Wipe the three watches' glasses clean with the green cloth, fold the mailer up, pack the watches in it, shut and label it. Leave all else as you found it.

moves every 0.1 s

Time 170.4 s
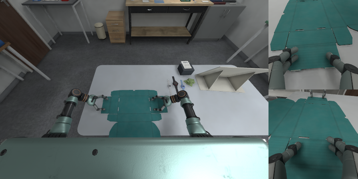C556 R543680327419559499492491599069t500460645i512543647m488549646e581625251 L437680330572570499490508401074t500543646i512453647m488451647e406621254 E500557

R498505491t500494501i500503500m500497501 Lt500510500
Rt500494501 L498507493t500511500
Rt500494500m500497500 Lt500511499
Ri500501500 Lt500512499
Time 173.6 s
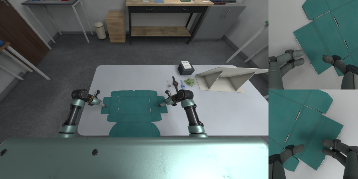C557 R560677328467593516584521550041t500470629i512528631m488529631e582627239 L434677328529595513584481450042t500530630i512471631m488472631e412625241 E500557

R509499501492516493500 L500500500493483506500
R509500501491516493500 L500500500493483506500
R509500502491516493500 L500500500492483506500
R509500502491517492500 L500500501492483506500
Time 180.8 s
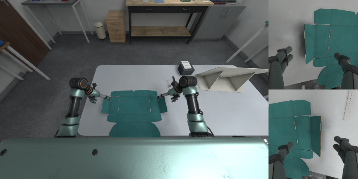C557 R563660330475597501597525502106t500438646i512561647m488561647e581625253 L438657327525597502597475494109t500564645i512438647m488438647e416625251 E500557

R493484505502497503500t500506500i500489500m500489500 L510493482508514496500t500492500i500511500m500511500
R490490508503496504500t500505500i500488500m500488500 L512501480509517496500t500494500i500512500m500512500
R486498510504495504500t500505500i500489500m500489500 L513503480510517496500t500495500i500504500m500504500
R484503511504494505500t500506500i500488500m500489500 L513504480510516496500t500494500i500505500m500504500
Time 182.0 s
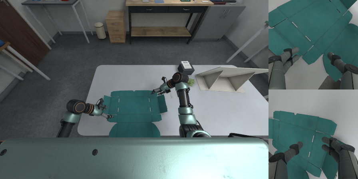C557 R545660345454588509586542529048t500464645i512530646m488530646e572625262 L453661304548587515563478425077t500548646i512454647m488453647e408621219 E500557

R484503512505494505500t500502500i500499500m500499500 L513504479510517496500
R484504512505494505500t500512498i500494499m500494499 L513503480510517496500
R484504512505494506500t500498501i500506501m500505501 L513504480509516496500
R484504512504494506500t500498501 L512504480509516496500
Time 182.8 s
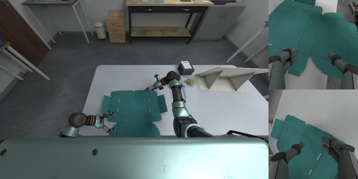C557 R532664357439579510572549549044t500468646i512530647m488530647e565623271 L464664288564576512519499402080t500549646i512453647m488452647e409615204 E500557

R485504512504494505500 L513504481509516496500
R484504512504494505500 L513504481509516496500
R484503512505494506500 L513504480510517496500
R484504512505495506500 L513504480510517496500
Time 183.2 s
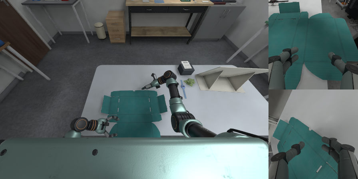C557 R525666362432573509563551558044t500468646i512530647m488530647e563620276 L469666280570571506496512401080t500549646i512453647m488452647e414614199 E500557

R485503512505495505500 L513503480510516496500
R484504512505494505500 L513503481510516496500
R485505511505494505500 L513504480510517496500
R486505510504495505500 L513504481509517496500
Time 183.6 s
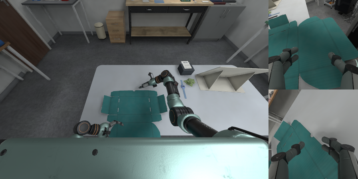C557 R519667366427568508555552565044t500468646i512530647m488530647e560616283 L474667273574567500478525406080t500549646i512453647m488452647e420614195 E500557

R487505510504495505500 L513503481509517496500
R491509506503496504500 L512504482510517496500
R495513501 L511507483509515497500
R498514498 L508515487506511498500
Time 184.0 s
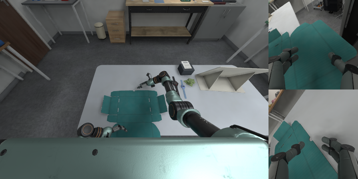C557 R515672369423564506549552570044t500468646i512530647m488530647e559611289 L480670265577564491457539419080t500549646i512453647m488452647e428614193 E500557

R498513497 L505523491503506499500
R499509498 L502519496
L501510499
L500504500
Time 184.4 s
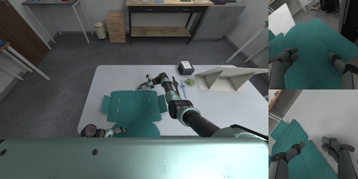C557 R514676369423564506549552570044t500468646i512530647m488530647e559610291 L480676263577563489455541421080t500549646i512453647m488452647e432616194 E500557

R501499498 L500503500
L500503499501500500500
R501499497 L500503499t500500499
R500499491
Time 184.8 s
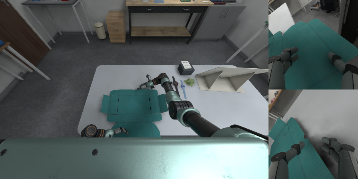C557 R515675368423564506549552570044t500468646i512530647m488530647e559611290 L480678263577563489455541421079t500549645i512453647m488452647e432616194 E500557

R500499483 L500501500
R500500477 Lt500501500
R500499478 L500497500
R500499486 L502483506499499500500
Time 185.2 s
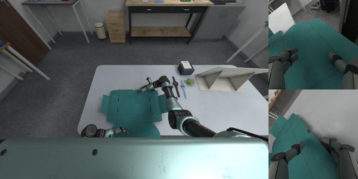C556 R515676360424564507549552570045t500468646i512530647m488530647e559618280 L480677264577563489455541421080t500549645i512453647m488452647e432616194 E500557

L504471514497497500500
R500499499 L508477530495494499500
L511492542493491498500
L513502550491489498500
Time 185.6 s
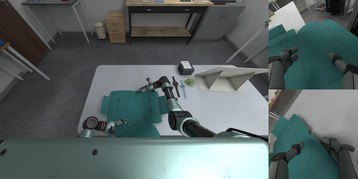C557 R515676360423564506549552570045t500468646i512530647m488531647e559619279 L484670277578561491463535414080t500550645i512453647m488452647e435620201 E500557

L513503550491489499500
L513503549491490499500
L513503549491490499500
L513504550491489498500
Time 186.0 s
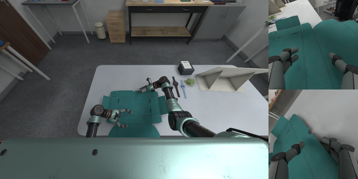C557 R515676360423564506549552570045t500468646i512530647m488531647e559619279 L490672298580559495477523405080t500550645i512453647m488452647e442628220 E500557

L512504548492489499500
L513505549492489499500
L512508544492490499500
L507512529495493499500
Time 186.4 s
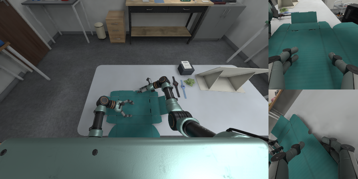C557 R515676359423564506549552570045t500468646i512530647m488531647e559619278 L495675317582557499491511401080t500550645i512453647m488452647e446630237 E500557

L503516513
L500518502
L500517499
L499512498500500501500
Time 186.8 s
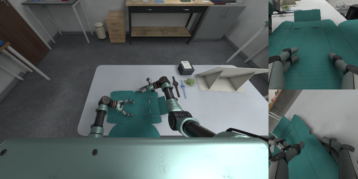C556 R515676360423564506549552570046t500468646i512530647m488533647e559619279 L496680320583556500493512401080t500550645i512453647m488453646e446630241 E500557

hold
Rm500495499 Lt500499501
L499509498
Rm500495499
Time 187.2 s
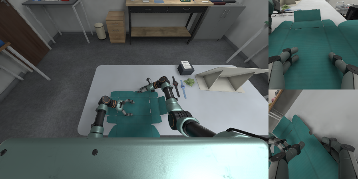C556 R515676360423564506549552570046t500468646i512530647m488533647e559619279 L495680320583556500493511401080t500550645i512453647m488453646e445630242 E500557

R500498499501499500500m500494499
R502495492505496499500 Lt500498501m500498501
R503492485510493498500m500493499
R503491483512490498500
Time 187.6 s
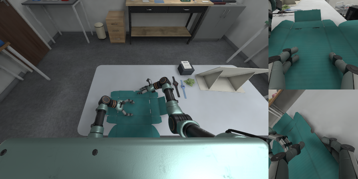C557 R515674357424564507546546576047t500468646i512530647m488536647e559621275 L496680320583556499492510401081t500551646i512453647m488454647e445630242 E500557

R503492485512488498500m500490498 Lt500497501
R503492487512487498500m500487498 Lt500496501m500496501
R502492487513487498500m500486497 Lt500496500m500496500
R502492486512487499500m500485497
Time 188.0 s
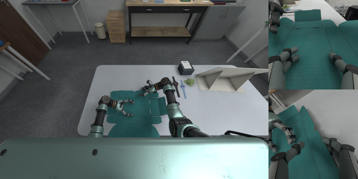C556 R516671352424565506531528591047t500468646i512530647m488536647e559623271 L495680319583556499492510401081t500551646i512453647m488454647e445630242 E500557

R502492484512487499500m500484497 Lt500495500m500495500
R503493481512487498500m500483497 Lm500495500
R502493478510487498500
R502494477504491498500m500482496 Lt500495501m500495500
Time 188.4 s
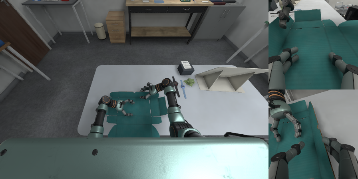C556 R517668347425566503516513598047t500468646i512530647m488534647e560625265 L495680319583556499492510401080t500550645i512453647m488453647e445630242 E500557

R501496476498496499500
R500500476495499500500m500484496 Lt500495501m500495500
R500503476494500500500m500486497
R500507476493500500500 Lt500495500
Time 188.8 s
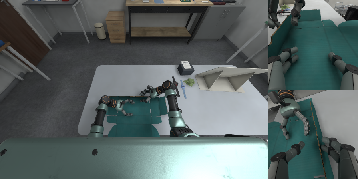C556 R517667337426567498513517598043t500468646i512530647m488528646e560627260 L496680320583556499492510401080t500550646i512453647m488452647e445630243 E500557

R500511478493500500500 Lm500495500
R500515479493500500500m500489498 Lt500495500
R500516482494500500500m500489498
R501516485494500499500m500489498
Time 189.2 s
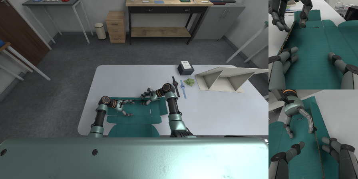C556 R517670333425566497513520597046t500468646i512530647m488532646e560628256 L495680319583556499492510401079t500548645i512453647m488451647e445630243 E500557

Lm500496499
R501515490m500485499
Rm500484499 Lm500498498
Lt500498501
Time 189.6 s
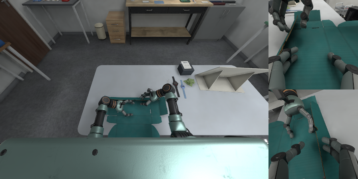C556 R517670333425566497513519597046t500468646i512530647m488533646e560628256 L496680319583555499492510401079t500547645i512453647m488450647e445630243 E500557

Rm500483499 Lm500499498
Lt500499501
Rm500482499 Lt500500501m500500498
Lm500501498
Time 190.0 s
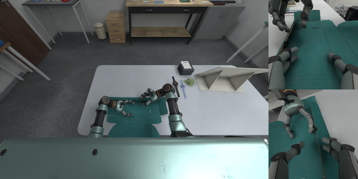C556 R517670333425566497513519597046t500468646i512530647m488533646e560628256 L496680319583555499492510401079t500547645i512453647m488449647e445630243 E500557

R501514491m500482498 Lt500500501
R501506490m500481498 Lt500501501m500502498
R501496490
R502486492m500479497
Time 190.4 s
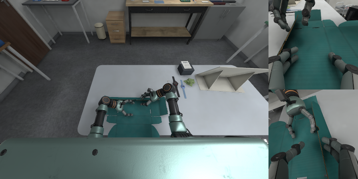C556 R517667331426567495513521597047t500468646i512530647m488535648e560628254 L496680319583556500493510401081t500550646i512453647m488452646e445630242 E500557

R505476494m500476495 Lm500500499
R511468496m500479495
R515462499m500499499
R511474500m500513502 Lt500496500m500498501
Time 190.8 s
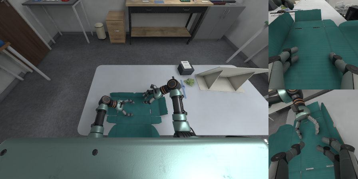C556 R521656329426567493513524596037t500468646i512530647m488514644e563628255 L496680320583556499492510401081t500551646i512453647m488453645e445630243 E500557

Rm500515502
R500499500m500511501
Lt500495500m500498502
hold
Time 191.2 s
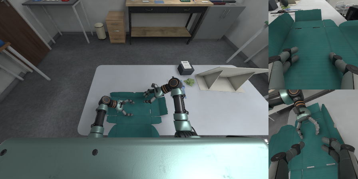C556 R522653329426566493513525596044t500468646i512530647m488529646e565628256 L496680320583556500493510401081t500551646i512453647m488453646e445630243 E500557

Lt500494500m500497502
R499501502
R499502503
Lt500494500m500497501
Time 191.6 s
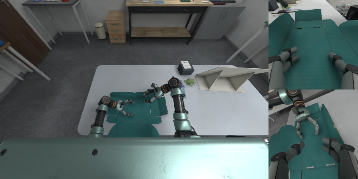C556 R522654330426566493513525596044t500468646i512530647m488530646e565628256 L495680320583556501494511401081t500550646i512453647m488453647e445630242 E500557

hold
hold
R497492490502499501500t500493500i500508500m500508500 L496493494503503501500t500493500
R494487478505497502500t500484500i500516500m500516500 L492480486506505501500
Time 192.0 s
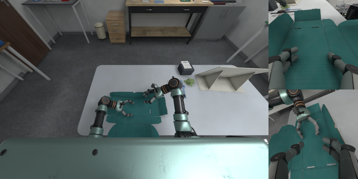C557 R521652327425566493512524596052t500465646i512534647m488534646e564628254 L494678317582557500492512401077t500546646i512453647m488450647e445630240 E500557

R489498464508496503500t500484500i500516500m500516500 L488476474511509499500t500497500
R487515454510496504500m500511500 L484484463514511498500t500503500m500502499
R486527449511495505500 L481492458516512497500t500505500
R486530450512495505500 L481494459516513497500
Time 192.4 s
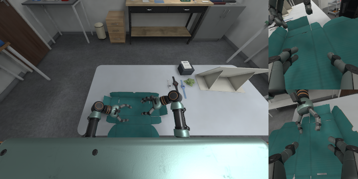C556 R516658310422562498505510599078t500452646i512547647m488547646e562630235 L488672304584555499478532408078t500548646i512453647m488452647e439629228 E500557

R485530452511495505500 L481495461516513497500
R486529453511495505500 L482495462515512497500
R486531452511495505500 L481495460516512497500
R488531455511495504500 L481495460516513497500
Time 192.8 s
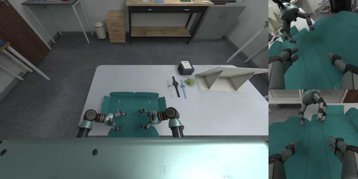C556 R510670291418557502498494600079t500451646i512547647m488547646e557626213 L480670288585552497465552422079t500549646i512453647m488452647e428625214 E500557

R491528468507497502500 L481495460516513497500
R496524484503499501500 L482495461515512497500
R499522496 L482495462515512498500
R501521499 L482495462516512498500
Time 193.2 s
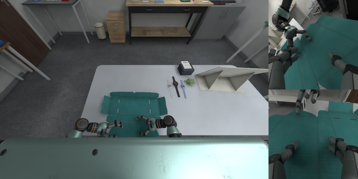C556 R508679285417556503496489599079t500451646i512547647m488547646e555624207 L473668275586551493456567440079t500549646i512453647m488452647e414616203 E500557

R501513500 L482494462516512497500
L482495461515512497500
R501510499502499498500 L481495462515513497500
L483496463515512498500
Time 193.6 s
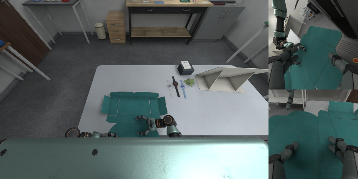C556 R508680285416554502496491599079t500451645i512547647m488548646e556624209 L464666257586549489450580468080t500549646i512453647m488452647e399603196 E500557

L487503464514511498500
Rm500500501 L493512465511509498500
R502510499502500498500 L504525468507505499500
L516533474
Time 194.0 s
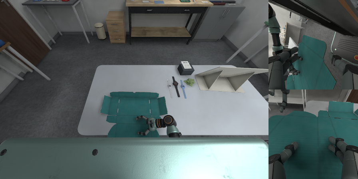C556 R508680285416554502496491599080t500451645i512547647m488548646e556624209 L463673243586549487450585484080t500549646i512453647m488452647e397595190 E500557

L528525484
L535510494
R501510500m500499501 L539500500
L537497502498500500500
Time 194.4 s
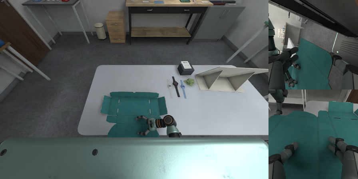C556 R508680285416554502496490599080t500451645i512547647m488548647e556624209 L477678240586549487449585484081t500550645i512453647m488452647e417602184 E500557

L524490504495496501500
L510484507490492502500
Rm500499500 L502480510487490502500t500496501
Rt500500501 L500479512486489502500t500495501
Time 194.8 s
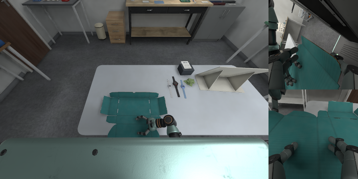C556 R508680285416554501496491600080t500450645i512547647m488547647e556624209 L481672242587549490451581467084t500553645i512453647m488452647e424602181 E500557

L500481514486489502500t500493501
L500483517486489502500
L499486520486489502500t500493501
L498488521487489502500t500493500
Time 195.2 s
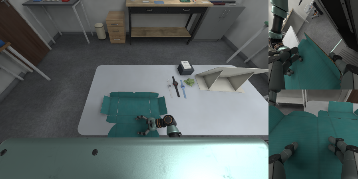C556 R508680286416554502496491599080t500451645i512547647m488548647e556624210 L480667248587549493455571445081t500550646i512453647m488452647e420601182 E500557

L498492523487489502500
L498494523487489501500t500494500
Rt500500501 L498497524487491501500
L498498524488492501500
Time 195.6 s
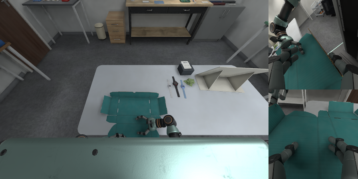C556 R508680286416554502496491599079t500451646i512547647m488548647e556624210 L479666256587550496463559428080t500550646i512453647m488452647e419604185 E500557

Rm500499500 L499500525492494501500
Rm500499500 L500502524
L501505524504502500500
L502507522509505500500t500493500
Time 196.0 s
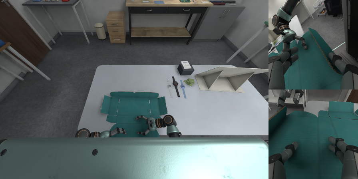C556 R508680286416554502496491600079t500452646i512547647m488549646e556624210 L480667263587550497464558426081t500550646i512453647m488452647e420610191 E500557

L502506516508504500500
Rm500498500
Rt500499500 Lt500493500
L499498504
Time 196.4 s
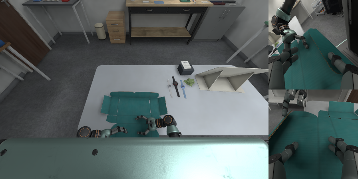C556 R508680286416554502496491600079t500451646i512547647m488549646e556625210 L480668265586550497462560430078t500548645i512453647m488452647e422612193 E500557

Rt500498500 L500489504
L500480503t500496500
Rm500498501 L500473503t500498500
L500473502t500499500
